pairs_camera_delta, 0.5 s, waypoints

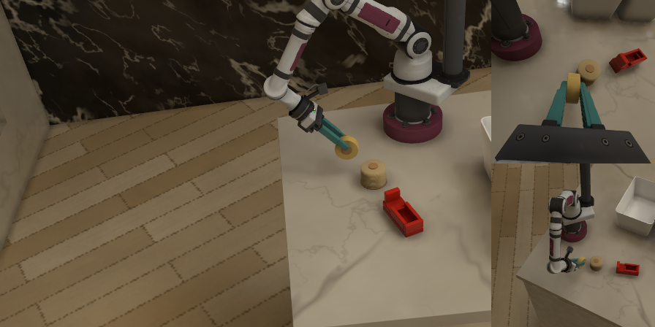R 269 -57 1840, 78 57 25, -17 58 -80, 23. Camera 1212, -15 -78 -61

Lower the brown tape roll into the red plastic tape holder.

position x=+41 y=+31 z=-127 rotation rx=-3.9 ry=+29.1 rz=+16.6 grip=-23
